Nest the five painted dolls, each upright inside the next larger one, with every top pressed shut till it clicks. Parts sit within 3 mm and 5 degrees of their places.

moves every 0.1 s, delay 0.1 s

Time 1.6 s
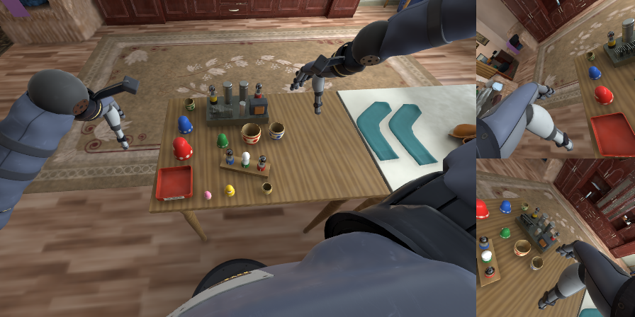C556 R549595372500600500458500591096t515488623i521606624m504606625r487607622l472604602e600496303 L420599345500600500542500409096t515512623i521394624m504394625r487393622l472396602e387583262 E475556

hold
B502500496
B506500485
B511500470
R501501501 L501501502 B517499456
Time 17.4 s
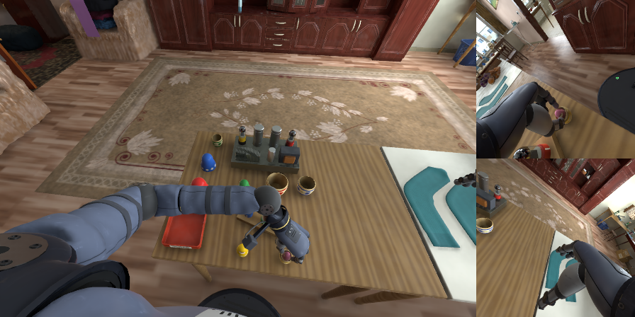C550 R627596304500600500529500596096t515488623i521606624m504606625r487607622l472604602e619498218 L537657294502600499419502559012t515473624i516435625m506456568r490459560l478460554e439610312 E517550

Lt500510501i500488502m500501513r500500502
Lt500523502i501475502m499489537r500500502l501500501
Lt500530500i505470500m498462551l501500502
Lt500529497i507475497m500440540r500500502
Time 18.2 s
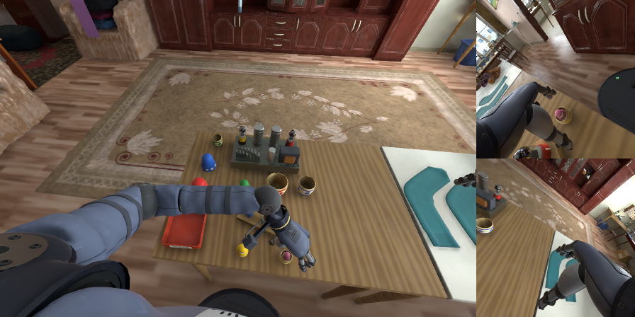C550 R627596304500600500529500596096t515488623i521606624m504606625r487607622l472604602e619498218 L537657294502600499419502559096t515512623i523398625m506398626r490459565l478461559e439610312 E517550

hold
L499496500t500489501i501505500m500507500
L499486500t500484501i500512500m500512500
L496479501500499500500t500485501i500510500m500512500
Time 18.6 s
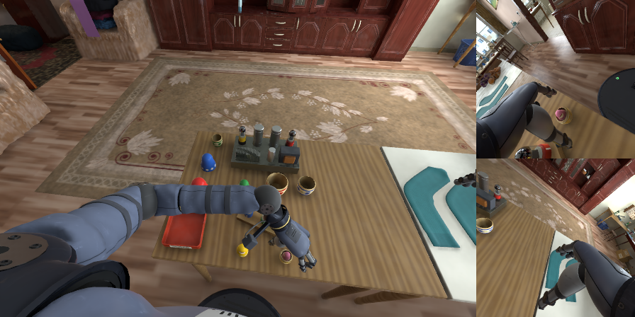C550 R627596304500600500529500596096t515488623i521606624m504606625r487607622l472604602e619498218 L536656294501600499419502559091t515506624i524401626m506398625r490460566l479461560e439610312 E517550

L485478503499497500500t500488500i500505498m500512500
L471482505499495499500t500486500i500508499m500512500
L458491507499494499500t500487500i500511500m500512500
L450499508499494499500t500489500i500513500m500512500
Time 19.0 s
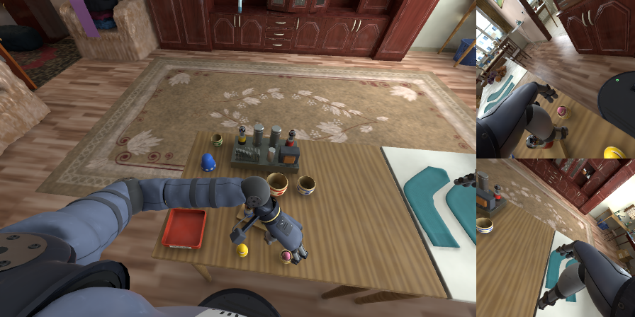C550 R626596304500600500529500596096t515488623i521606624m504606625r487607622l472604602e618498218 L528647295503600498416503554059t515488624i523413625m506415625r490460566l479461560e431607314 E517550

L451502508500495499500t500498500i500512500m500511500
L457502507500495500500t500498500i500505500m500505500
L465502505499494500500t500498500i500504500m500503500
L475501504499495500500t500500499i500501500
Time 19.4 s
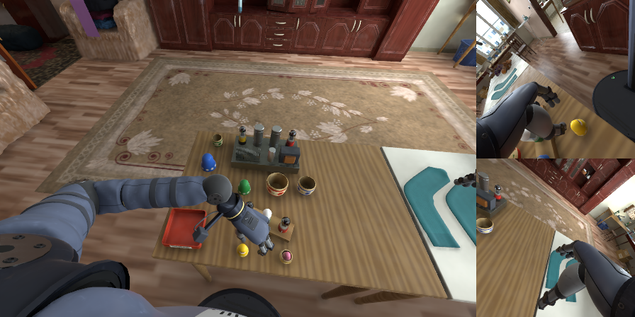C550 R627596304500600500529500596096t515488623i521606624m504606625r487607622l472604602e619498218 L508648299504600498412504547041t515481624i523425625m506426625r490460566l479461560e410601308 E517550

L488501502t500496499i500504499m500504499r500500498l500500498
Lt500499500i500501500m500501500r500500501l500501500
L500501500500500500500t500495500i500502500m500502500r500500499l500500499
Lt500500501i500499500m500499500r500500501l500500501
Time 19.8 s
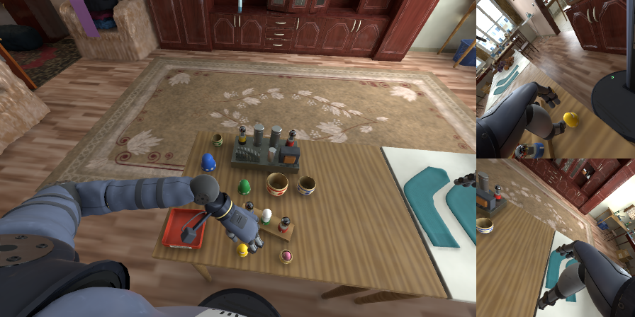C550 R627596304500600500529500596096t515488623i521606624m504606625r487607622l472604602e619498218 L503648299504600498410505544036t515479624i523428625m506428625r490460566l479461559e402598305 E517550

Lm500499500
L500502500i500499500
L500508501t500501500
L500515501
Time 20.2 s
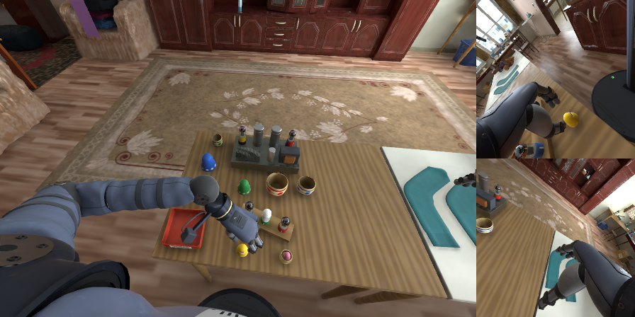C550 R627596304500600500529500596096t515488623i521606624m504606625r487607622l472604602e619498218 L503649299505600498410505544036t515479625i523427625m506428625r490460566l478461560e402598305 E517550

L500520500
L500521499
L499518499
L499513500t500494500i500506500m500505500
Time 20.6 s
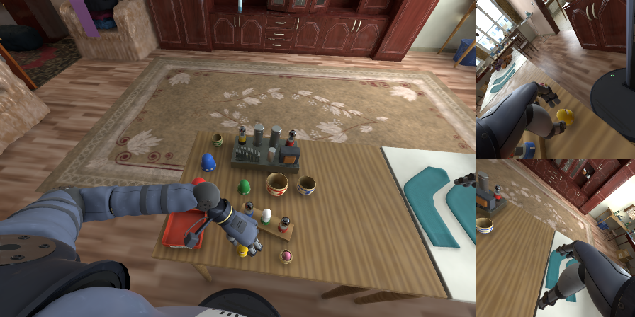C550 R627596304500600500529500596096t515488623i521606624m504606625r487607622l472604602e619498218 L503657299504600498410505544037t515479625i523427625m506428625r490460566l478461560e403601304 E517550

L500510500i500510500
L500507500t500494500i500504500m500505500
L500504500t500495500i500504500m500505500
Lt500498499i500501500m500501500
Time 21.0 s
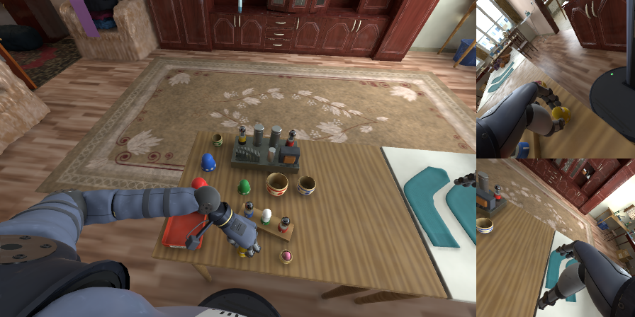C550 R627596304500600500529500596096t515488623i521606624m504606625r487607622l472604602e619498218 L503661299504600498410505544024t515473625i524434625m506433625r490460566l478461560e403602303 E517550

Lt501488497i499507499m500505498r500500498l501500498
Lt502478493i499511497m500509496r500500497
Lt502475491i498512496m500511495r500500497l501500497
Lt501484495i499508497m500508497r500500497
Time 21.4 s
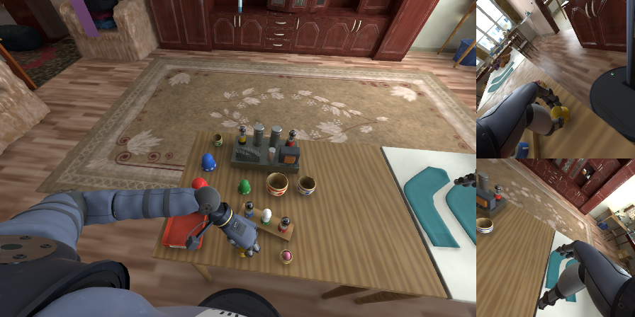C550 R627596304500600500529500596096t515488623i521606624m504606625r487607622l472604602e619498218 L503662299505600498410505544019t515469624i524436625m506435625r490460564l479461558e403602302 E517550

L500497500t501487496m499507498r500500497l501500497
L500489500i499507498r500500497
L502481500t502487496m500506498r500500497l500499498
L508476499r500499497l500500498
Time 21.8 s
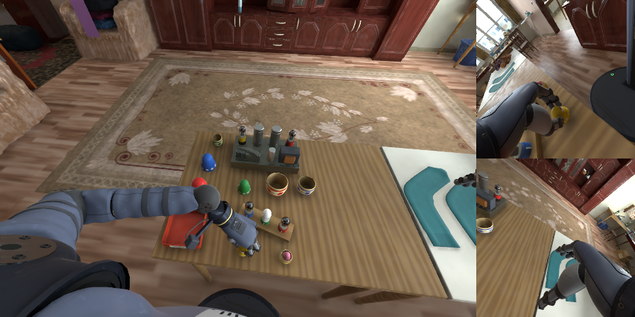C550 R627596304500600500529500596096t515488623i521606624m504606625r487607622l472604602e619498218 L503658299505600498410505544019t515470624i524436625m506435625r490460560l479461555e403602303 E517550

L517476497t502488496l500500498
L529479495m500505498r500499498l500499498
L538482493t501489497i499506498
L541484493t501488497i499507498r500499499
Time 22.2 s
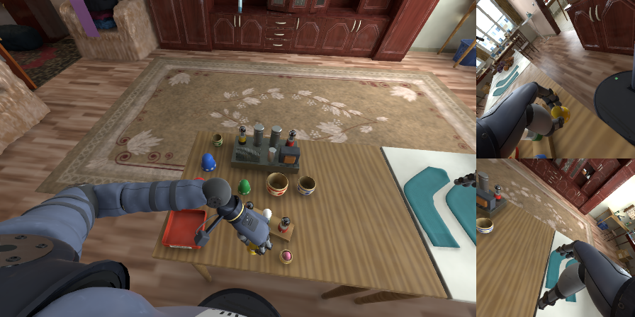C550 R627596304500600500529500596096t515488623i521606624m504606625r487607622l472604602e619498218 L513649298505600498410505544019t516470624i524436625m506435625r490459557l479460552e409603307 E517550

L540486493t501487496m500506498l500499499
L537490493t501485496i498508498m500507498r499499499
L533493494
L528497495
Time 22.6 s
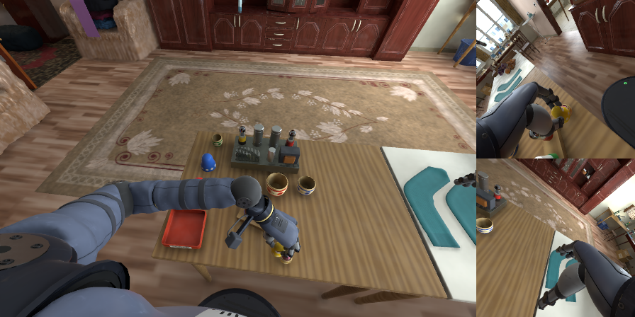C550 R627596304500600500529500596096t515488623i521606624m504606625r487607622l472604602e619498218 L529644295504600498410505544019t515470624i524436625m506435625r490458556l478459551e427607312 E517550

L520499497
L510500498t501487497m500506498r500499499
Lt501488497i499507498
hold
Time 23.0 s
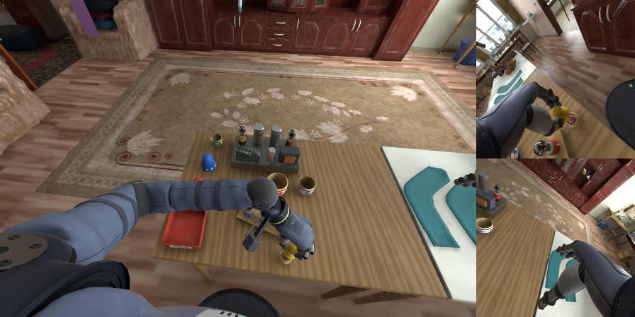C550 R627596304500600500529500596096t515488623i521606624m504606625r487607622l472604602e618498218 L537643294504600498410505544019t515470624i523436625m506435625r490458556l478459551e436609313 E517550

Lt501489497i499506498m500505498
Lt501490497
Lm500504498
L499505501
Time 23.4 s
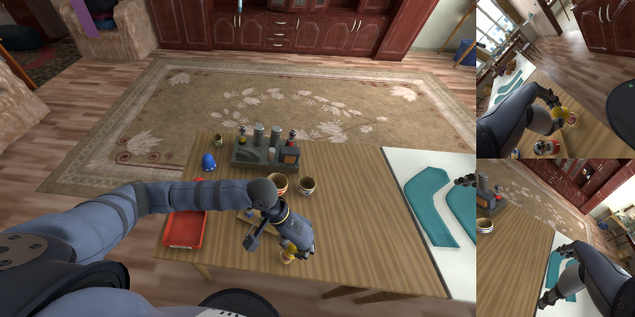C550 R627596304500600500529500596096t515488623i521606624m504606625r487607622l472604602e619498218 L537643294504600498410505544020t515471624i524437625m506435625r490457556l478459551e436609313 E517550

L498512501t501488497m500505499
L498517500t501487496m500505498
L499519500i499507498m500506498
L500516500
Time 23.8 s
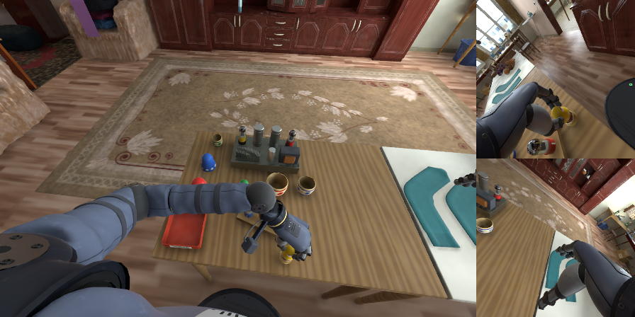C550 R627596304500600500529500596096t515488623i521606624m504606625r487607622l472604602e619498218 L536649294504600498410505544019t515470624i524436625m506435625r490457556l478459551e435610311 E517550

L500511500
L500508500
L500507500
L500506500
